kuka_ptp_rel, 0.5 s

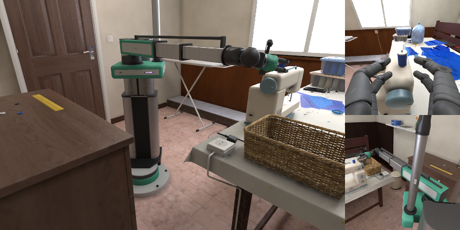R joints -41 191 225 77 -91 0, 566 767 327, -65 73 -23, 75 67 0, 50, tips 18 -33 147, 18 33 146, -18 33 147, -18 -32 146. Torso joints 803. Camera 1562 309 481, -93 -2 -37, -2 100 -1

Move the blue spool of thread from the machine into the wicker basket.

PTP_REL {A1 -2.83, A2 -0.1, A3 -0.4, A4 -1.96, A5 2.77, A6 0.40}
GRIP(39.9)
SET_thumb({thumb_x 0.0, thumb_y 5.7, thumb_z -1.2})
SET_index({index_x 0.0, index_y -5.7, index_z -0.1})
SET_middle({middle_x 0.0, middle_y -6.8, middle_z -1.1})
SET_ring({ring_x 0.0, ring_y 5.5, ring_z -0.2})
